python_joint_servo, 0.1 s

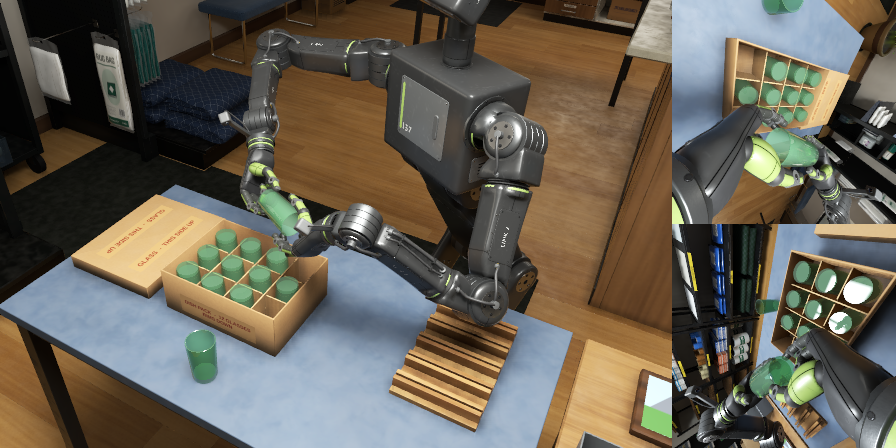R joints 84 59 -101 118 -82 18 -63, 472 -51 257, 0 100 0, 57 0 -82, 27, tips 15 18 124, 14 76 125, 7 44 67, -9 40 59, -21 39 54. L joints 29 26 -19 114 74 -82 124, 469 31 255, 0 -100 0, -34 0 94, 76, tips 15 0 125, 24 -92 126, 6 -91 125, -10 -42 60, -22 -40 54. Torso joints 467. Base. Camera 906 922 981, -43 -68 -60, -86 51 3
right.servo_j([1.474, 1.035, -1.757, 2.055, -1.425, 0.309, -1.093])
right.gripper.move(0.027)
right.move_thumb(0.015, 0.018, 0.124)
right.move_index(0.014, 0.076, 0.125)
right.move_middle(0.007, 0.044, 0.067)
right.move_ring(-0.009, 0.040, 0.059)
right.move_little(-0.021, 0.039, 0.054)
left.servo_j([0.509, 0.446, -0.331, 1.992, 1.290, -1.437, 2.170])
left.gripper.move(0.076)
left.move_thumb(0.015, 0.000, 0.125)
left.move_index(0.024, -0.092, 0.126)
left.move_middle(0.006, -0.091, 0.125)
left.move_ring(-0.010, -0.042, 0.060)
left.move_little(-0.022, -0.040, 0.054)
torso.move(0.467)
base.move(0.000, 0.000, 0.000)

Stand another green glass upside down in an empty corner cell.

right.servo_j([1.455, 1.066, -1.726, 2.054, -1.373, 0.345, -1.179])
right.gripper.move(0.012)
right.move_thumb(0.017, 0.042, 0.118)
right.move_index(0.018, 0.050, 0.119)
right.move_middle(0.007, 0.044, 0.065)
right.move_ring(-0.009, 0.041, 0.057)
right.move_little(-0.021, 0.040, 0.053)
left.servo_j([0.515, 0.474, -0.315, 1.968, 1.322, -1.453, 2.118])
left.gripper.move(0.077)
left.move_thumb(0.015, -0.001, 0.125)
left.move_index(0.024, -0.093, 0.125)
left.move_middle(0.006, -0.092, 0.125)
left.move_ring(-0.010, -0.039, 0.064)
left.move_little(-0.021, -0.040, 0.058)
